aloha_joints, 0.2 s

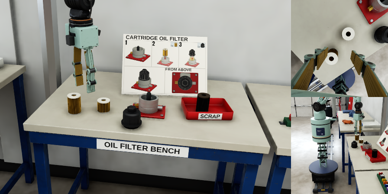R joints -58 38 126 -4 14 -164, 361 517 133, 2 1 -100, 71 -70 1, 82. Torso joints 222. Base. Camera 720 -692 618, -8 91 -40, 99 11 4
[-1.010, 0.668, 2.203, -0.063, 0.251, -2.860, 0.47, 0.222, 0.000, 0.000, 0.000]

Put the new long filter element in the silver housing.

[-1.050, 0.667, 2.245, -0.019, 0.226, -2.912, 0.47, 0.222, 0.000, 0.000, 0.000]
